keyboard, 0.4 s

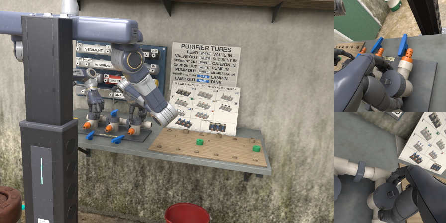R -133 493 1611, -1 100 1, 58 0 81, 65, tips 15 7 124, 23 87 125, 6 87 126, -10 40 66, -21 39 59. L -379 497 1662, 0 100 1, -56 -1 83, 65, tips 15 -7 125, 23 -87 126, 6 -87 126, -10 -40 66, -21 -39 60. Base. Camera 582, 2 26 97, 100 -7 0

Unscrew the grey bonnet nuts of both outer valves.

R> a1 e28 x1 L> r1 e28 x1
